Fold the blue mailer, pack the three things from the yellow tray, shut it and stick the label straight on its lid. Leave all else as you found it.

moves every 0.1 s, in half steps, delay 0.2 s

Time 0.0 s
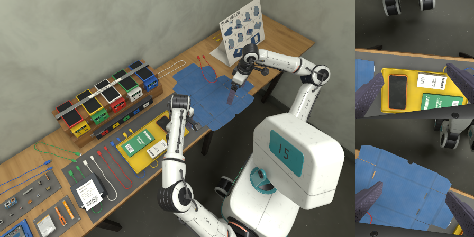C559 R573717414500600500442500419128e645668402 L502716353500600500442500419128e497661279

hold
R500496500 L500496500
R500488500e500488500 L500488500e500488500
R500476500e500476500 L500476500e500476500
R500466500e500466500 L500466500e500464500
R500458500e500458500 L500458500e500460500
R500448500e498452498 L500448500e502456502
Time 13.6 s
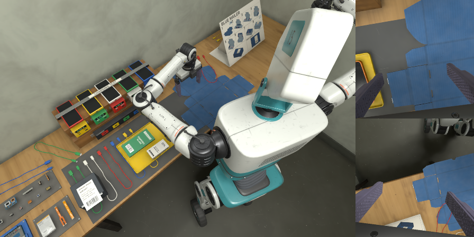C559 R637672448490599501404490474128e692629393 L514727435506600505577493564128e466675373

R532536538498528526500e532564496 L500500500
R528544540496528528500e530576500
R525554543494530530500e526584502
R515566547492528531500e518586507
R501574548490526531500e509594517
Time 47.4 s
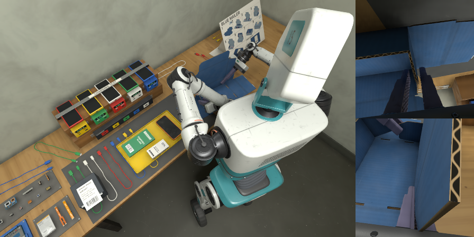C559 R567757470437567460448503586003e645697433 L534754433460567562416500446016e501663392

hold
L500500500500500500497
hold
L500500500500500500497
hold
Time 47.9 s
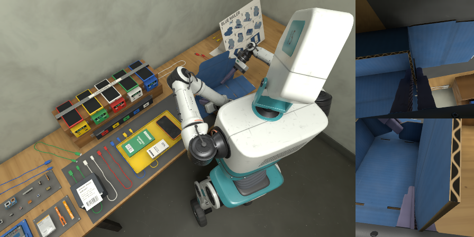C559 R567757470437567460448503586003e645697433 L534754433460567562416500446009e501663392

L498506502492498496497
L494522506475498485500
L491536511463498478500
L486548509454498475505
L486550507459498478500
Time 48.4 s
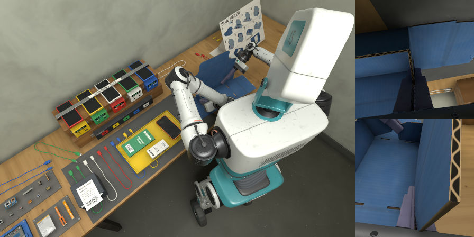C559 R567757471437567461449502586003e645697432 L534755433466576556415501447003e494661390

L486544503473502490500
L488538497486504499500
hold
hold
L492520496496498502500
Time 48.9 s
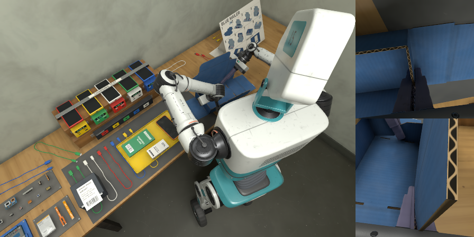C559 R567757471436567462449500586003e646698432 L533761435479589540413502450003e487662387

hold
hold
hold
R500502498496496496540 L494520498496498502490
R500502498496496496540
R500502496496498496540
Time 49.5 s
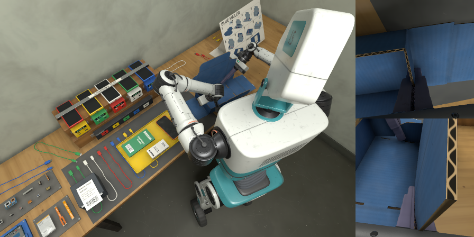C559 R567757471437567462449501586003e646697432 L533762435479590539414502450003e487662387

R500502496496498496540
R498500500498498498540
R498500502498498498540
R498500502500500498540
R498500502500500498540
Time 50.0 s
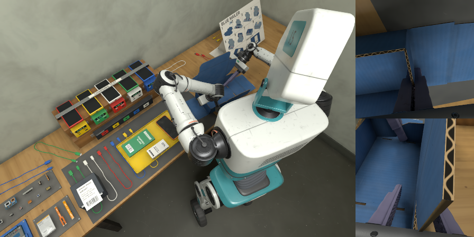C559 R568757470437567460448503586074e645697432 L533762435479590539414502450003e487662387

R498502502500500498533
R498502502
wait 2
R506500506
R525498517
R547494521498504498500
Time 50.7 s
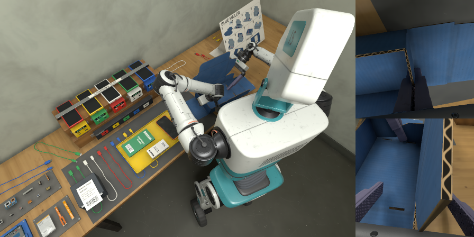C559 R568757470438567460448503586126e645697433 L533762435479590539414502449003e487662387

R567494508498510492500
R572490490491520484500
R559482477479534477500
R540474468464548470500
R524468463454560463500
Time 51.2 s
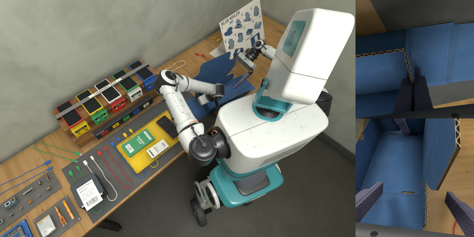C559 R582754471439570464459511591126e660694429 L533762435478590539414501449003e487662388

R513470455456558467500
R506482434473534482500
R510502423496500498500
R519520441525464515500
R528530470546438525500
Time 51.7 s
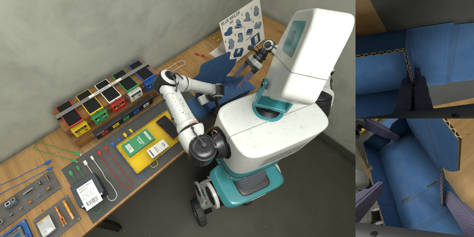C559 R588748457443575467504543590126e676689422 L533762435478590539414501449003e487662388

R540536504556426529500
R538530530549434523474
R515518547529464508500
R491504555510490499460
R481498559502498496460e452500535
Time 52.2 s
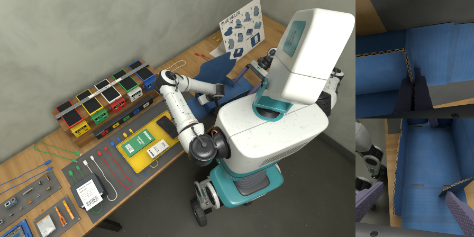C559 R597755455445577468450501587126e678691419 L533762435478590539414501449003e487662388

R483498547502500496460
R487500519502502496474 L496518496
R486502495504502498500 L496518496
R475502483510500499500
R458504474512500499500
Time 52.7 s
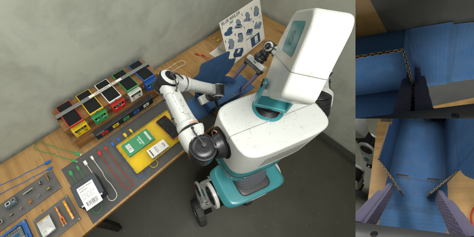C559 R593755465448579469449500586086e671691424 L533762435478590538414501449003e487662388

R442508467508500498500
R436510464504500496530
R442510467502500494500
R450512473502500496539
R463512480502500498500
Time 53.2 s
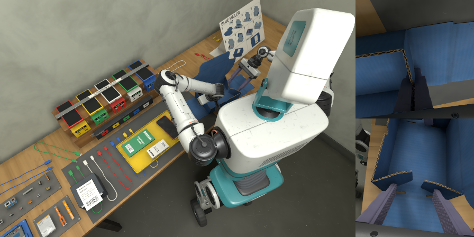C559 R581756457450583475449495586073e670692425 L533762435478590538414501449003e487662388

R475510489
R488506497
hold
hold
R498472500502500498490
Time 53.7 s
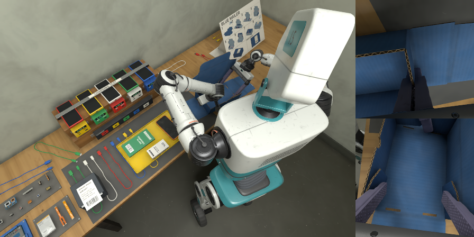C559 R574758454452584477449494586112e667693426 L533762435478590538414500449003e487662388

R504438504506502494490
R523414515510502495490
R548422525508502498490
R572450540500506502460
R589476553494512506460
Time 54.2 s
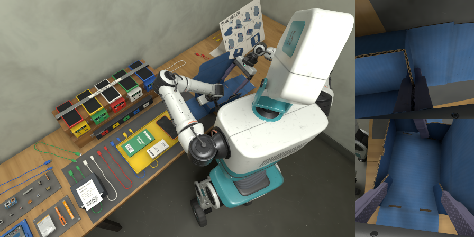C559 R579743456454587482450491586102e672686425 L533762435478590539414501449003e487662388

R598496558490514509460
R596504558488516509460
R596510560487516511460 L496514496503500490500
R594518561487516511460 L496508496509500481500
R587534555487514513460 L496508496507500486500
